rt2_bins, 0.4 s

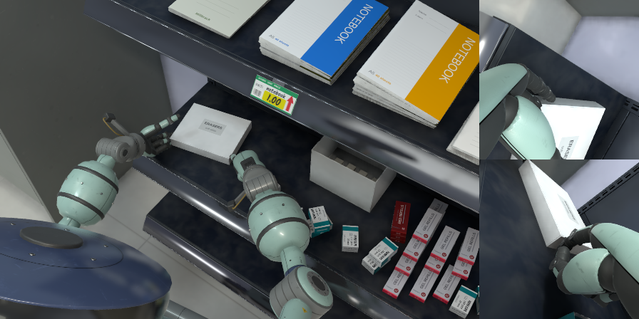R 677 122 2, 35 5 -94, 58 77 25, 0, tips 33 78 95, 29 109 121, 6 40 64, -10 38 59. L 691 354 70, 90 -42 -5, -11 -36 93, 70, tips 15 12 123, 15 -104 124, 6 -44 74, -10 -40 66. Camera -107 -348 1250, 52 33 -79, 47 -88 -6

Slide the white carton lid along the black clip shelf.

0 127 126 129 128 128 128 255 128 128 128 128 128 128 128 128 128 128 128 128 127 130 129 128 128 128 82 128 128 128 128 132 129 128 128 128 128 128 128
